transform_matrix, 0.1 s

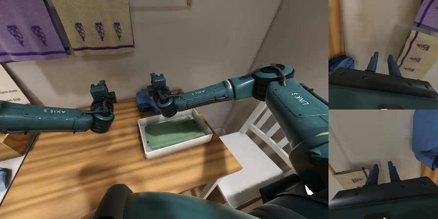R 628 -142 1012, 100 -1 -1, -1 0 -100, 27. L 625 73 1014, 100 0 -1, 1 1 100, 27. Base. Head -18 42. Camera 109 -26 1297, 71 -23 -67, -31 -95 0
right matrix: -0.012 -0.011 1.000 0.628 -1.000 0.000 -0.012 -0.142 0.000 -1.000 -0.011 1.012; gripper: 0.027
left matrix: 0.001 0.013 1.000 0.625 1.000 0.009 -0.001 0.073 -0.009 1.000 -0.013 1.014; gripper: 0.027
base: 0.000 0.000 0.000
head: -0.316 0.732

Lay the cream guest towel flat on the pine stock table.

right matrix: -0.003 0.145 0.989 0.643 -1.000 0.004 -0.004 -0.127 -0.005 -0.989 0.145 1.024
left matrix: 0.002 -0.143 0.990 0.641 1.000 0.005 -0.002 0.088 -0.005 0.990 0.143 1.025
head: -0.313 0.732
